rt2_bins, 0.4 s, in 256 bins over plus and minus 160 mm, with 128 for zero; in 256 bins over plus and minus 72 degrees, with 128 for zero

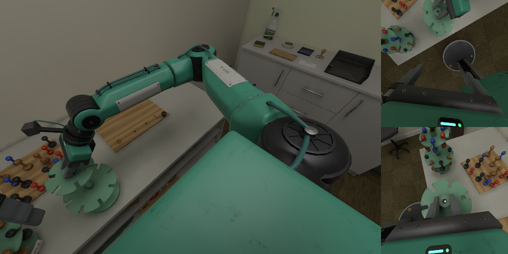R 506 65 246, 8 64 -77, 99 -12 1, 26. L 337 123 430, 0 0 -100, -61 -79 0, 110. Base. Camera 109 -54 687, 44 -45 -78, -71 -70 0

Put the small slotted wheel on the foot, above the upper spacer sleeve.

0 128 128 115 128 128 128 208 128 128 128 128 128 128 0 128 128 128
